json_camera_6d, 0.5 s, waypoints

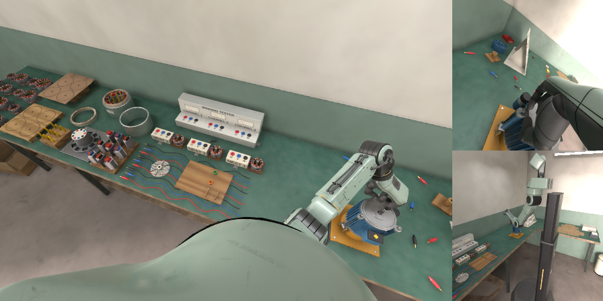R 582 187 776, 3 60 80, 81 45 -37, 7, tips 21 37 128, 24 75 130, 8 52 82, -13 50 72. Base. Head 19 54. Camera 923, 0 -58 -81
{"arm": {"position": [0.582, 0.187, 0.776], "rotation": [0.580, -0.661, 0.477, 0.814, 0.446, -0.371], "gripper": 0.007, "thumb": [0.021, 0.037, 0.128], "index": [0.024, 0.075, 0.130], "middle": [0.008, 0.052, 0.082], "ring": [-0.013, 0.050, 0.072]}, "base": [0.000, 0.000, 0.000], "head": [0.336, 0.950]}

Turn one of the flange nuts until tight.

{"arm": {"position": [0.581, 0.189, 0.774], "rotation": [0.576, -0.661, 0.481, 0.817, 0.443, -0.369], "gripper": 0.006, "thumb": [0.021, 0.038, 0.128], "index": [0.024, 0.074, 0.130], "middle": [0.007, 0.052, 0.089], "ring": [-0.013, 0.048, 0.081]}, "base": [0.000, 0.000, 0.000], "head": [0.333, 0.950]}
